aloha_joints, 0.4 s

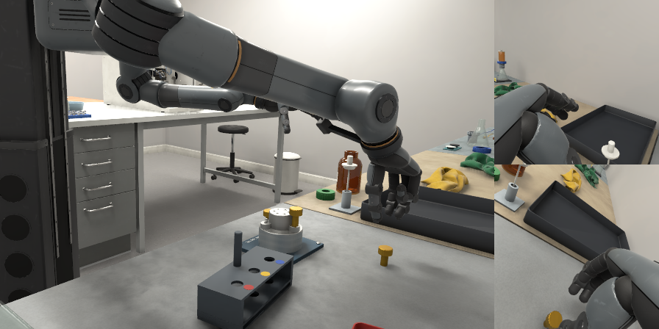R joints 31 54 -47 87 65 -40 -6, 624 -259 103, 0 -1 -100, 81 59 0, 33, tips 17 22 123, 26 71 124, 6 72 124, -13 40 67. L joints -12 34 -24 117 -2 -21 75, 542 152 215, 43 -64 -64, -90 -29 -32, 96, tips 17 13 122, 29 -106 123, 6 -107 125, -18 -107 121. Torso joints 773. Base. Camera 341 -972 337, 4 98 -21, 100 -3 4
[-0.202, 0.587, -0.427, 2.044, -0.027, -0.371, 1.315, 1.00, 0.017, 0.013, 0.122, 0.029, -0.106, 0.123, 0.006, -0.107, 0.125, -0.018, -0.107, 0.121, 0.541, 0.943, -0.829, 1.517, 1.130, -0.698, -0.111, 0.34, 0.017, 0.022, 0.123, 0.026, 0.071, 0.124, 0.006, 0.072, 0.124, -0.013, 0.040, 0.067, 0.773, 0.000, 0.000, 0.000]

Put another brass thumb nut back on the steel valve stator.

[-0.201, 0.588, -0.427, 2.043, -0.026, -0.370, 1.315, 1.00, 0.017, 0.013, 0.122, 0.029, -0.106, 0.124, 0.006, -0.107, 0.125, -0.018, -0.107, 0.121, 0.561, 0.883, -0.851, 1.399, 1.211, -0.663, -0.259, 0.35, 0.017, 0.022, 0.123, 0.026, 0.072, 0.125, 0.006, 0.072, 0.124, -0.013, 0.040, 0.066, 0.773, 0.000, 0.000, 0.000]
